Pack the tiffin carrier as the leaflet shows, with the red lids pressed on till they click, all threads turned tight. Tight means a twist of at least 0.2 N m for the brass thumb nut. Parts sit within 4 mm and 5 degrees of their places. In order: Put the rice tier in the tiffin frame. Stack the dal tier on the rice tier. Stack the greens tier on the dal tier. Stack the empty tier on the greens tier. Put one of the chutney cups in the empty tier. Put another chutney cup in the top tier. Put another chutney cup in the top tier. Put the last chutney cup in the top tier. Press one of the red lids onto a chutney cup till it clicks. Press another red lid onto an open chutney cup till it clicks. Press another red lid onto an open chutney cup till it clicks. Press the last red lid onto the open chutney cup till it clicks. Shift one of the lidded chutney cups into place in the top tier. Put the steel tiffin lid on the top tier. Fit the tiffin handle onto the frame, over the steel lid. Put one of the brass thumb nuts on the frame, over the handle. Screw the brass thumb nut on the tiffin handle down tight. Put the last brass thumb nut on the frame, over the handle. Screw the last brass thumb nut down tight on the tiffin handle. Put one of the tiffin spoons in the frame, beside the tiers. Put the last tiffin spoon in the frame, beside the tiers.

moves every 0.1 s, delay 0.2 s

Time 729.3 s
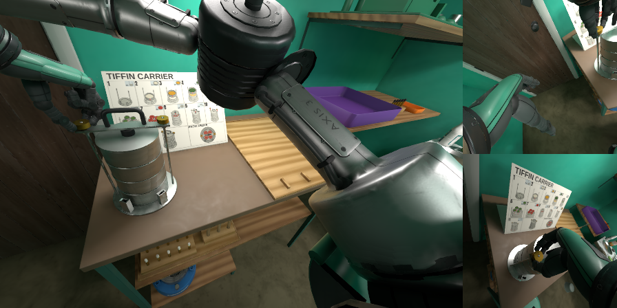C538 R425549328500600500529500596020t514529624i524564625m506565625r490542557l478541552e503508308 L395542271500600500557500418096t515512623i521394624m504394625r487393622l472396602e382544188 E465529

R502499499500445501500t499497500i500503500m500503500
R501499499499445501500i500502500e542517522
R501499500499445501500t500499500r500500502l500500502
R501499501499445501500t501499500i500501500r500499504l501498503
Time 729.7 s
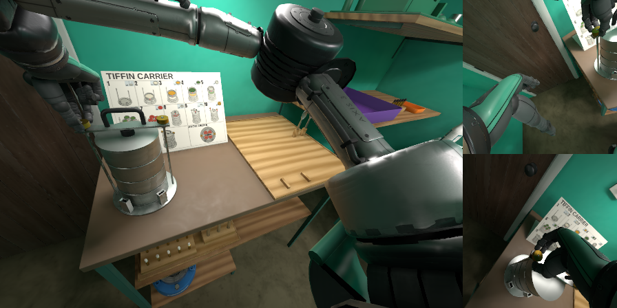C538 R425549328501600500451500587026t513526624i524566625m506568625r490542558l478541552e522510320 L395541271500600500557500418096t515512623i521394624m504394625r487393622l472396602e382544188 E465529

R501500501499445501500r500499504l500499505e512525510
R500500501499448502500r500499505
R500499501499467502500t501500500r500500504l500500503
R500500500499488501500m501500500r500500502
